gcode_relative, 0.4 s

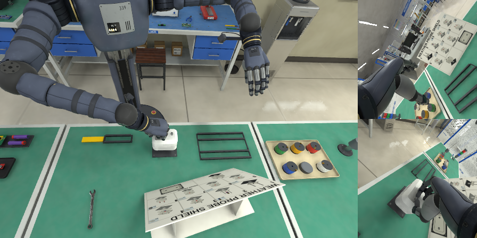R 552 -5 136, 0 0 -100, 17 99 0, 0, tips 17 35 106, 19 55 108, 6 43 65, -9 40 58, -21 40 53. L 610 347 347, 42 10 -90, -77 56 -30, 92, tips 15 6 124, 21 -101 125, 4 -100 126, -12 -101 122, -27 -97 106. Camera 901 -137 763, -50 32 -80, 45 89 8

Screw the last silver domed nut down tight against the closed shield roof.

T1 G91 G1 X-0.2 Y-1.5 Z0.1 A0.0 B-0.1 C-16.9 S0.2
T1 M100 (middle) 0.0 1.4 -1.9
T1 M100 (ring) -0.9 0.7 -0.4
T1 M100 (little) -0.2 0.6 -0.9
T2 G91 G1 X0.0 Y0.1 Z0.0 A0.0 B0.0 C0.0 S91.2
